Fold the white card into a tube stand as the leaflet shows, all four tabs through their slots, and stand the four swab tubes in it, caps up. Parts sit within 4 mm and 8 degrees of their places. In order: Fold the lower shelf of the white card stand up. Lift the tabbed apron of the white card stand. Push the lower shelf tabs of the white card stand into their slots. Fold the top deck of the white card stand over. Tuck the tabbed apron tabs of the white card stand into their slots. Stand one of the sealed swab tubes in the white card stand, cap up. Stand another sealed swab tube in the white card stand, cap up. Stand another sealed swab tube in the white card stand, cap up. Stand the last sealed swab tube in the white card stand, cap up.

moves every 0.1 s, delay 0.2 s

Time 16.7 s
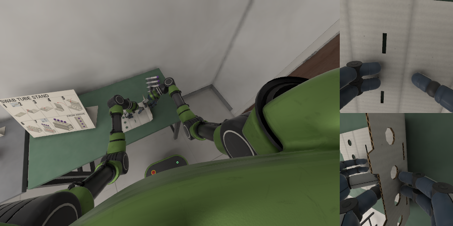C563 R464693362450583476575555536009t500485645i512511646m488511645e537648302 L438708350496600499590504544040t500529629i512472630m488472630e442650259

R532486516m500499500
R522488511i500504501m500504501
Ri500505502m500505502
Ri500505502m500505502
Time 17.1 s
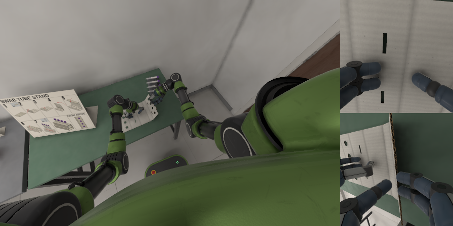C563 R475689367451584477575554537007t500485645i512509644m488509645e540647304 L438708350496600499590504544040t500529630i512472630m488472630e442650259

hold
Lt500515505
Ri500501500m500501500
hold
hold
R500501501
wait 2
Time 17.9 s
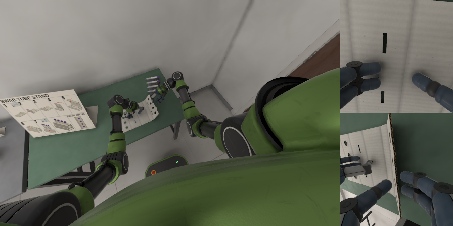C563 R477687368451584476576554537012t500485645i512514646m488514646e541647305 L438708350496600499590504544040t500529630i512472630m488472630e442650259

hold
R513505507499500502500t500495500i500505500m500505500 L501503498
R524511513498500504500t500488500i500512500m500512500 L501496498
R529517515497500507500 L498490497499500501500t500514505
R525521511496500509500 L492487494t500509503
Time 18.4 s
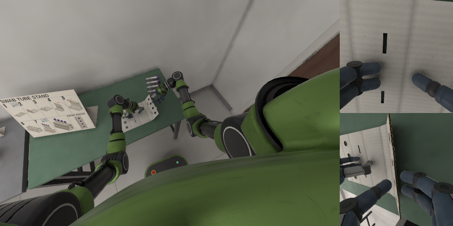C563 R478688369451584476575554537014t500484645i512515646m488515646e541647306 L438708350496600499590505544041t500530630i512472630m488472630e442650259

R515522505496500509500 L477488487500500499500t500502501
R505521499496500508500 L463491479t500490497
R495518496497500505500 L454497475501499498500t500488495
R490515494499500503500 L454502476t500489496
